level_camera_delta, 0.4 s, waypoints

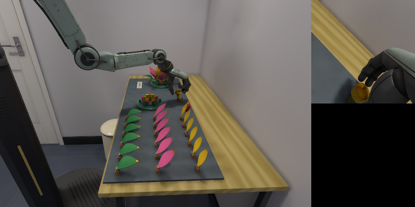R 137 432 969, 6 100 2, 95 -6 30, 51, tips 19 22 149, 31 91 150, 8 91 150, -13 48 80. Base. Camera 509, 0 47 88, 100 0 0

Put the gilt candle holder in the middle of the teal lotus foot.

R500499500500500499497t500503500i500498500m500499500r500500500 B500500500
